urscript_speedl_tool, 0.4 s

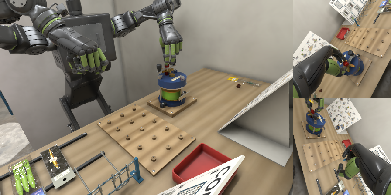R -173 175 455, 0 100 1, 99 0 -15, 13, tips 18 27 106, 18 67 108, 6 43 74, -10 40 66, -22 39 60. L 71 216 680, 1 100 1, -21 0 98, 20, tips 15 -30 125, 24 -65 125, 6 -64 125, -9 -41 64, -22 -39 58. Base. Camera 408, -3 49 87, 100 7 0

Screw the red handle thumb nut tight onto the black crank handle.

speedl(in_tool([0.000, 0.001, 0.000, 0.00, 0.00, 0.00]), a=5) # right
rq_move(219) # right
set_thumb([0.000, 0.000, 0.000]) # right
set_index([0.000, 0.000, 0.000]) # right
set_middle([0.000, 0.000, 0.000]) # right
set_ring([0.000, 0.000, 0.000]) # right
set_little([0.000, 0.000, 0.000]) # right
speedl(in_tool([0.005, -0.001, 0.018, 0.01, 0.02, -1.87]), a=5) # left
rq_move(202) # left
set_thumb([0.000, 0.000, 0.000]) # left
set_index([0.000, 0.000, 0.000]) # left
set_middle([0.003, -0.001, 0.000]) # left
set_ring([-0.002, 0.000, 0.004]) # left
set_little([0.000, 0.000, 0.000]) # left
set_base([0.000, 0.000, 0.000])
